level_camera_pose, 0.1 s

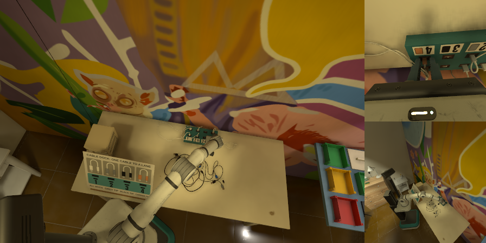R 300 1399 641, 9 87 49, -99 1 15, 20. Base. Camera 2194, 5 87 49, 100 -6 0
R575850410509587549401501515020 B500500500

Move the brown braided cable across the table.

R575849410
